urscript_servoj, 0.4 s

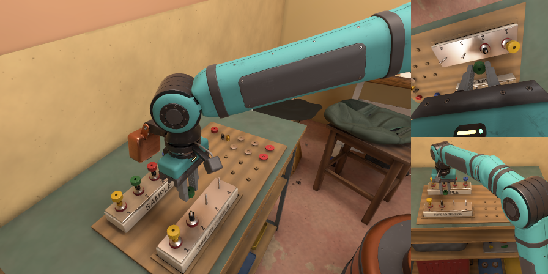R joints -14 18 88 0 73 30, 813 185 853, 0 0 -100, 28 96 0, 26. Camera 646 530 1279, 27 -76 -59, -95 -30 -4
servoj([-0.2422, 0.3226, 1.5301, -0.0026, 1.2808, 0.5295])
rq_move(195)

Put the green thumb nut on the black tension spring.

servoj([-0.2774, 0.3230, 1.5654, 0.0028, 1.2464, 0.5640])
rq_move(255)
